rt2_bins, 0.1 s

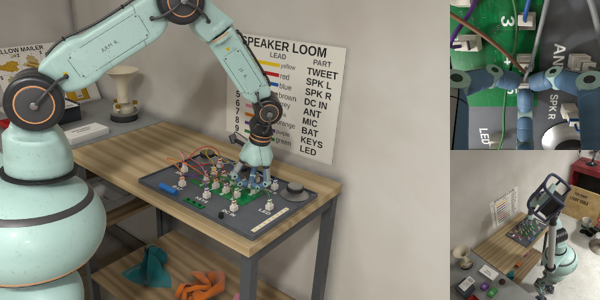R 462 -222 23, 0 18 -98, 87 -49 -9, 9, tips 0 -14 132, 10 7 133, -10 6 131. Base. Camera -412 -900 603, 69 61 -39, 67 -74 2

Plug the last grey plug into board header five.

0 128 127 128 127 127 128 255 128 128 128 128 128 128 128 128 128 128 128 128
